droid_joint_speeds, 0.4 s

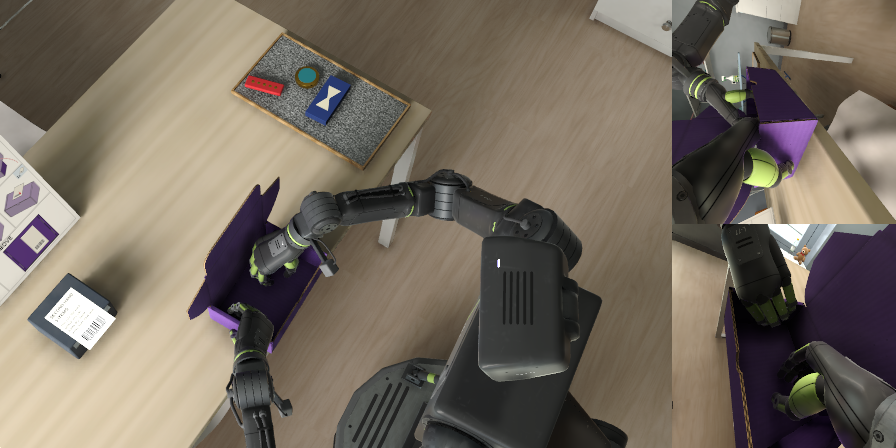R joints 38 26 -43 103 47 -77 3, 477 -61 809, -5 -1 -100, 69 72 -4, 23, tips 15 28 124, 21 65 125, 4 67 126, -13 65 121, -28 67 109. L joints 34 41 -51 112 51 -45 -59, 494 81 813, 70 -6 -72, 10 100 2, 5, tips 16 -41 123, 21 -61 124, 4 -61 124, -13 -60 121, -28 -64 109. Torso joints 373. Base. Camera 159 422 2306, 16 -39 -91, -89 -46 4

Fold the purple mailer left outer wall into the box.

[0.25, -0.25, -0.05, -0.52, 0.10, 0.09, -0.28, 0.77, 0.000, 0.000, 0.000, 0.000, 0.000, 0.000, 0.000, 0.000, 0.000, 0.000, 0.000, 0.000, 0.000, 0.000, 0.000, 0.12, -0.01, 0.02, -0.25, 0.14, 0.05, -0.10, 1.00, 0.000, 0.000, 0.000, 0.000, 0.000, 0.000, 0.000, 0.000, 0.000, 0.000, 0.000, 0.000, 0.000, 0.000, 0.000, 0.000, 0.000, 0.000, 0.000]
